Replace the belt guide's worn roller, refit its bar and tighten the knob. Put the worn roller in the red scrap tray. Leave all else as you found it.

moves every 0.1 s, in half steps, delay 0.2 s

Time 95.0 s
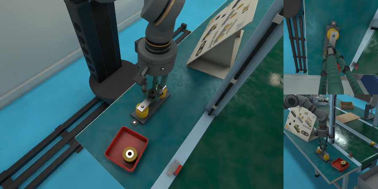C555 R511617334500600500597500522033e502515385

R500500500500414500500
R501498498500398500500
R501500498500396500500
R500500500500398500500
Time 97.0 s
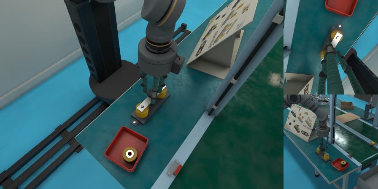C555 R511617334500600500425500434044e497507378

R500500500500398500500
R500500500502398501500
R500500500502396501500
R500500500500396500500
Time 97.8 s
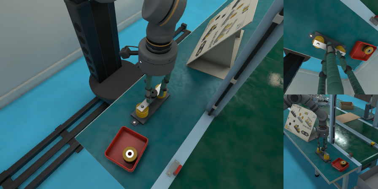C555 R511617334500600499562500422041e494506377

R501500498500590500500
R501500498500606500500
R501500498498610499494
R501500498498610499500
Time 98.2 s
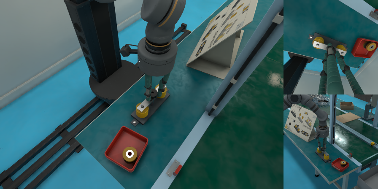C555 R511617334500600500523500403033e495506377

R501500498500608500500
R501500498500608500500
R501500498498608499500
R501500498498608499500
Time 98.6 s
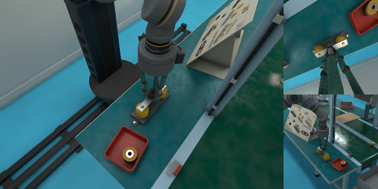C555 R511617334500600500444500417033e497507378

R499500497500608500500
R499500497498606499500
R501500498497608501500
R501500498499608502500
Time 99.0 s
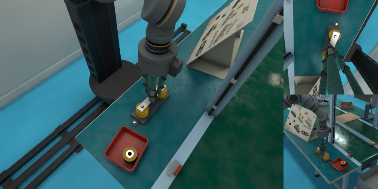C555 R511617334500600501401500485033e498508379

R500500500498608499500
R498500499498608499500
R500500500499606502500
R500500500499608502500
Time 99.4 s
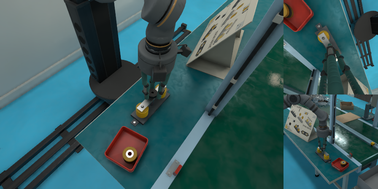C555 R511617334500600500422500562033e499510380

R500500500500608500500
R500500500500606500500e507512514
R500500500499606502500
R500500500499608502500
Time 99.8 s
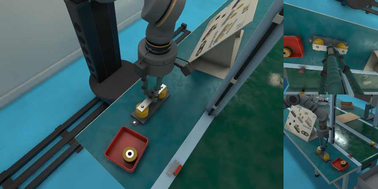C555 R511617334500600500493500600033e501512382

R500500500498608499500
R500500500500608500500
R500500500500608500500
R500500500497608501500
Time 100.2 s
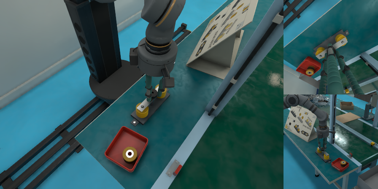C555 R511617334500600500568500573033e501514384

R500500500499600502500
R500500500500562500500
hold
hold
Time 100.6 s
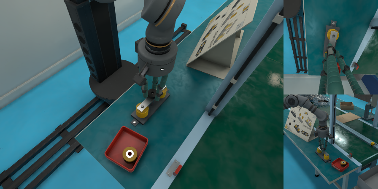C555 R511617334500600500599500512033e502516385

R500500500500500500500
hold
R500500500500500500511
R500500500500496500500
R500500500500484500500
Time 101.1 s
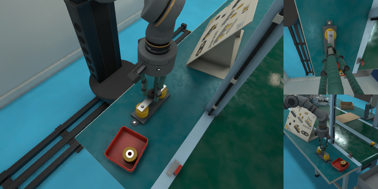C555 R511617334500600500600500503033e502516385

R500500500500448500500
R500500500500412500500
R500500500500396500500
R500500500500394500500
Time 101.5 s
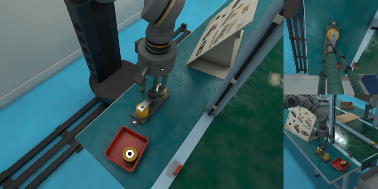C555 R511617334500600500595500531044e502515385

R501500498500394500500
R500500500500392500500
R500500500500392500500
R500500500500394500500
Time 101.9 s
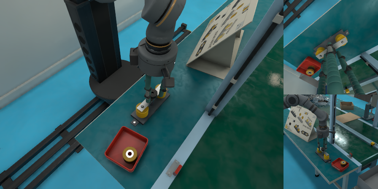C555 R511617334500600500543500590044e501513383

R500500500502394501500
R500500500500394500500
R500500500500392500500
R500500500502392501500
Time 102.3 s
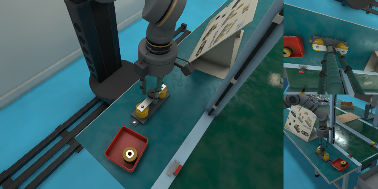C555 R511618334500600500454500589044e500511382

R500500500502394501500
R500500500501394498500
R500500500501394498500
R500500500500394500500
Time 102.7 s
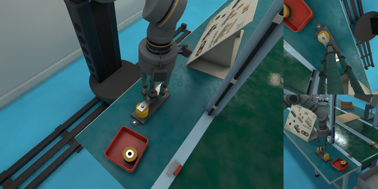C555 R511618334500600500404500526044e499509380

R500500500502392501500
R500500500502392501500
R500500500500394500500
R501500498500394500500
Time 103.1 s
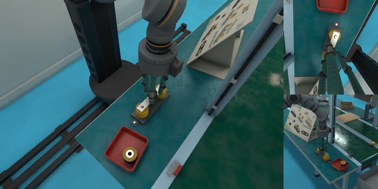C555 R511617334500600500410499456044e498508379

R500500500502394501500
R500500500502392501500
R500500500501392498500
R500500500501394498500
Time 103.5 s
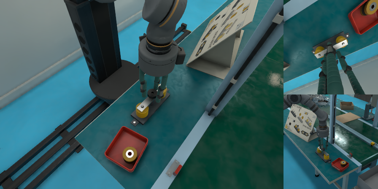C555 R511618334499600500480500402044e496507378

R498500499500394500500
R500500500500402500485
R500500500502442501500
R500500500500494500500
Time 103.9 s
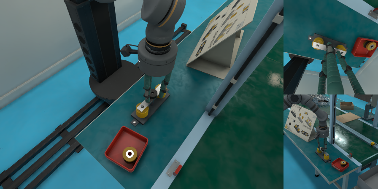C555 R511617334500600500556500417043e494506377

R500500500500550500500
R501500498500590500500
R501500498500606500500
R501500498498608499494
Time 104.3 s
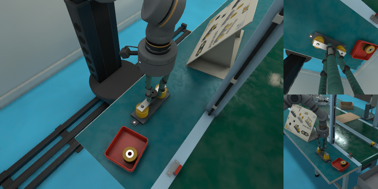C555 R511617334500600500530500405033e495507377

R501500498498608499500
R501500498500608500500
R501500498500608500500
R501500498498608499500
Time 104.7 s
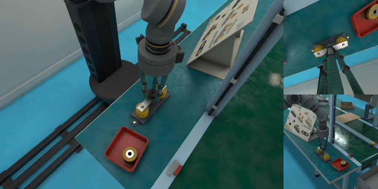C555 R511618334500600500451500413033e496507377

R501500498498606499500
R501500498498606499500
R501500498498608499500
R501500498500608500500
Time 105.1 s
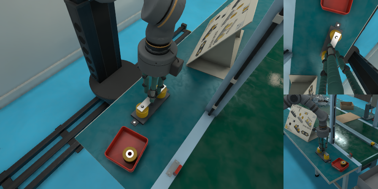C555 R511618334500600500406500467033e497508378

R501500498497608501500
R501500498497608501500
R501500498498608499500
R501500498498608499500
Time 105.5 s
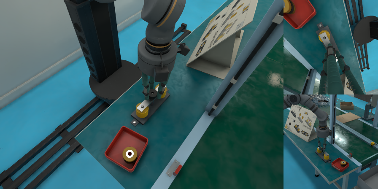C555 R511618334500600500417500556033e499509380

R501500498500608500500e508512513
R501500498497608501500
R501500498497608501500
R499500497500606500500
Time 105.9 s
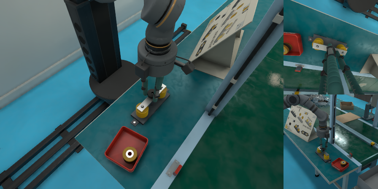C555 R511618334500600500485500599033e501512382

R499500497500606500500
R498500499499608502500
R498500499499608502500
R498500499499608502500
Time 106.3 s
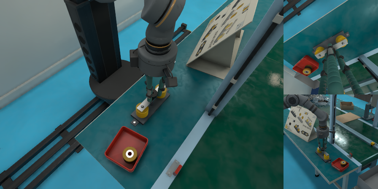C555 R511618334500600500553499585033e501513383

R498500499499608502500
R498500499499600502500
R498500499499562502500
hold
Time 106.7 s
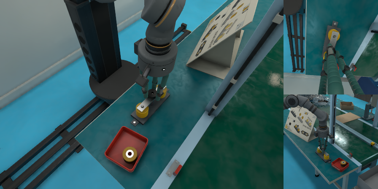C555 R511618334500600500599500511033e502516385

hold
hold
R498500499500496500511
R498500499500484500500
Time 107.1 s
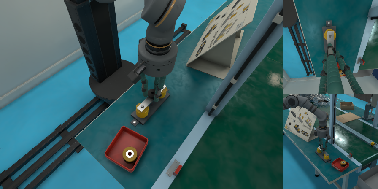C555 R511618334500600500600500501033e502516385

R500500500499448502500
R503500502499412502500
R503500502500396500500
R500500500500392500500
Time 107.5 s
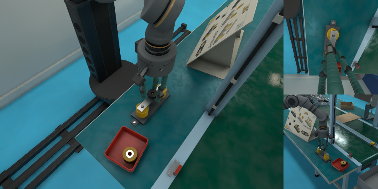C555 R511618334500600500592500538044e502515384

R500500500500392500500
R500500500502392501500
R501500498500392500500
R501500498501394498500
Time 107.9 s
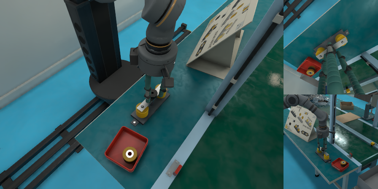C555 R511618334499600500535500594044e501513383

R501500503503394499500
R500500500500392500500
R500500500500392500500
R500500500500392500500
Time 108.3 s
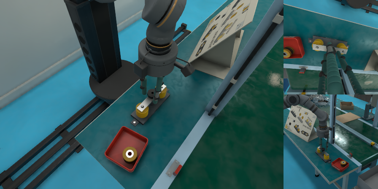C555 R511618334500600500455500589044e500511381

R500500500500392500500
R500500500502394501500
R501500498502394501500
R500500500501394498500
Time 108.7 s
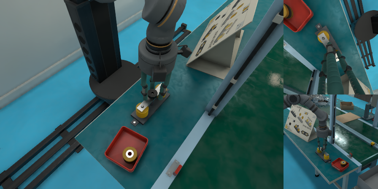C555 R511618334500600500404500527044e499509380

R500500500501392498500
R500500500500392500500
R500500500502392501500
R500500500502392501500
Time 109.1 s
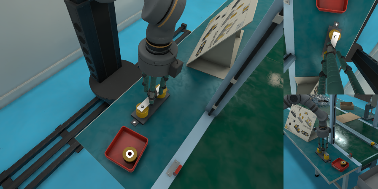C555 R511618334500600500414500448044e498508379

R498500499500392500500
R500500500500392500500
R500500500500394500500
R500500500502394501500
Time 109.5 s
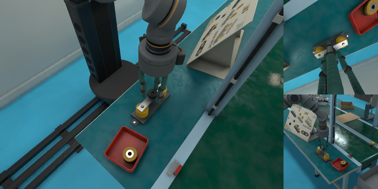C555 R511618334500600500480500402044e496507377

R500500500502392501500
R500500500500400500485
R500500500500442500500
R500500500500494500500
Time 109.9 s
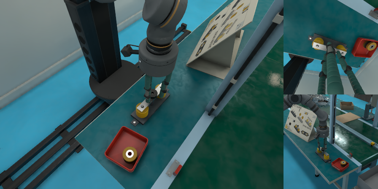C555 R511618334500600500556500417044e495506377

R500500500501550498500
R504500498498590499500
R504500498500606500500
R504500498500610500494
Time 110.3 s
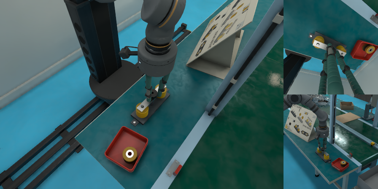C555 R511618334500600500531500405033e495507377

R502500497498610499500
R502500497498610499500
R502500497498610499500
R501500498498608499500
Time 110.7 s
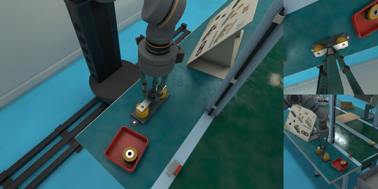C555 R511618334500600501451500413033e496507377

R501500498498608499500
R501500498497608501500
R501500498497608501500
R501500498497608501500
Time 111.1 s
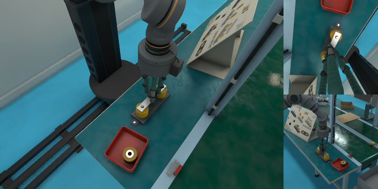C555 R511618334500600501406500467033e497508378

R501500498497608501500
R501500498497608501500
R501500498497608501500e511510512
R501500498500608500500
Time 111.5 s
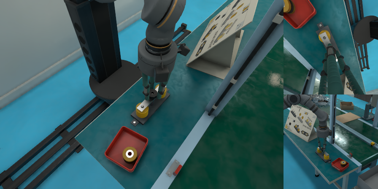C555 R511618334500600500417500556033e499510380

R500500500499608502500
R500500500499608502500
R500500500500608500500
R500500500497606501500
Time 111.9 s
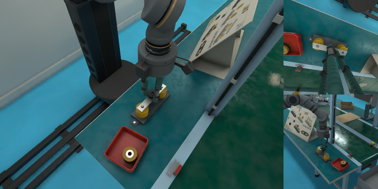C555 R511618334500600500485500599033e500512382

R500500500499608502500
R500500500500608500500
R500500500500608500500
R502500501500606500500
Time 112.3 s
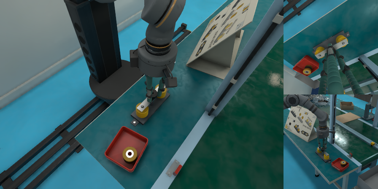C555 R511618334500600500562500579033e501514383

R502500501500608500500
R502500501498602499500
R500500500498562499500
R500500500500520500500
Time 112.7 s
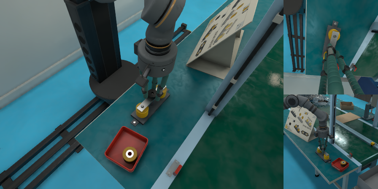C555 R511618334500600500599500510033e502516385

hold
hold
R503500499500496500511
R503500499500484500500
R500500500500450500500
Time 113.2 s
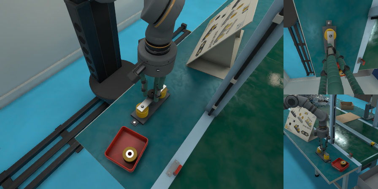C555 R511618334500600500600500501033e502516385

R498500499500416500500
R500500500500400500500
R500500500500396500500
R500500500500396500500
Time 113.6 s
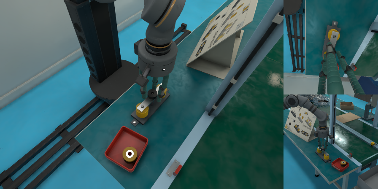C555 R511618334500600500589500546044e502514384

R500500500500398500500
R500500500500396500500
R500500500500396500500
R500500500500398500500
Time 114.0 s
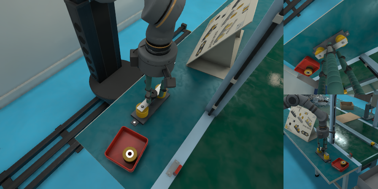C555 R511618334500600500530500595044e501512382

R500500500500398500500
R500500500502398501500
R500500500502396501500
R500500500500396500500
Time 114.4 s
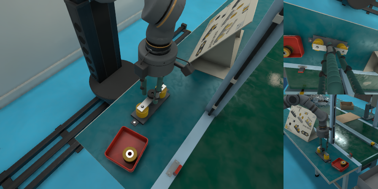C555 R511618334500600500462500593044e500511381

R500500500500398500500
R500500500500398500500
R501500498501396498500
R500500500503396499500
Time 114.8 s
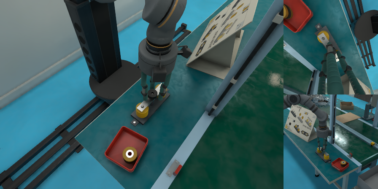C555 R511618334500600499404500529044e499509380

R498500499502398501500
R500500500500398500500
R500500500500396500500
R500500500500396500500
